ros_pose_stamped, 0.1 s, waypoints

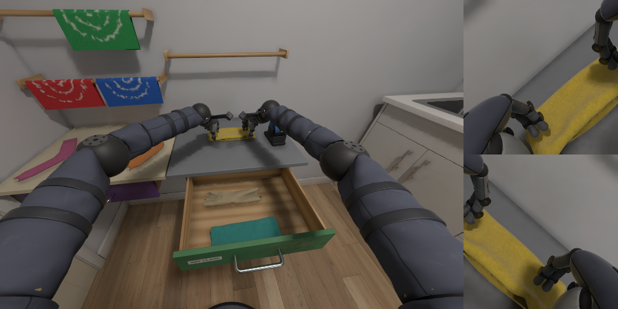R 817 -82 849, 17 9 -98, 93 30 19, 43, tips 15 18 125, 24 76 126, 6 76 126, -10 40 66, -21 39 60. L 796 82 849, 19 -5 -98, -98 4 -19, 43, tips 15 -18 124, 24 -76 125, 6 -76 125, -10 -40 67, -22 -39 59. Base. Head 0 39. Camera 136 0 1255, 78 0 -63, 0 -100 0
right_pose: {position: {x: 0.8168, y: -0.0818, z: 0.8494}, orientation: {x: 0.585, y: 0.805, z: 0.089, w: 0.044}}
right_gripper: {position: 0.0427}
right_thumb: {thumb_x: 0.0151, thumb_y: 0.0180, thumb_z: 0.1245}
right_index: {index_x: 0.0236, index_y: 0.0758, index_z: 0.1255}
right_middle: {middle_x: 0.0065, middle_y: 0.0757, middle_z: 0.1255}
right_ring: {ring_x: -0.0102, ring_y: 0.0399, ring_z: 0.0661}
right_little: {little_x: -0.0212, little_y: 0.0386, little_z: 0.0597}
left_pose: {position: {x: 0.7959, y: 0.0820, z: 0.8493}, orientation: {x: -0.686, y: 0.721, z: -0.083, w: 0.050}}
left_gripper: {position: 0.0427}
left_thumb: {thumb_x: 0.0149, thumb_y: -0.0181, thumb_z: 0.1243}
left_index: {index_x: 0.0236, index_y: -0.0756, index_z: 0.1254}
left_middle: {middle_x: 0.0061, middle_y: -0.0759, middle_z: 0.1251}
left_ring: {ring_x: -0.0099, ring_y: -0.0404, ring_z: 0.0666}
left_little: {little_x: -0.0215, little_y: -0.0392, little_z: 0.0591}
base: {forward: 0.0000, left: 0.0000, turn_left: 0.000}
head: {pan: -0.001, tilt: 0.681}

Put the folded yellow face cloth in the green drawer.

right_pose: {position: {x: 0.8169, y: -0.0812, z: 0.8498}, orientation: {x: 0.585, y: 0.805, z: 0.086, w: 0.042}}
right_gripper: {position: 0.0425}
right_thumb: {thumb_x: 0.0152, thumb_y: 0.0179, thumb_z: 0.1245}
right_middle: {middle_x: 0.0064, middle_y: 0.0757, middle_z: 0.1255}
right_ring: {ring_x: -0.0103, ring_y: 0.0399, ring_z: 0.0660}
right_little: {little_x: -0.0214, little_y: 0.0397, little_z: 0.0585}
left_pose: {position: {x: 0.7956, y: 0.0817, z: 0.8494}, orientation: {x: -0.686, y: 0.721, z: -0.083, w: 0.050}}
left_gripper: {position: 0.0428}
left_thumb: {thumb_x: 0.0150, thumb_y: -0.0180, thumb_z: 0.1243}
left_index: {index_x: 0.0236, index_y: -0.0760, index_z: 0.1253}
left_middle: {middle_x: 0.0060, middle_y: -0.0761, middle_z: 0.1251}
left_ring: {ring_x: -0.0101, ring_y: -0.0408, ring_z: 0.0658}
left_little: {little_x: -0.0210, little_y: -0.0393, little_z: 0.0582}
base: {forward: -0.0005, left: 0.0000, turn_left: -0.001}
head: {pan: -0.013, tilt: 0.677}
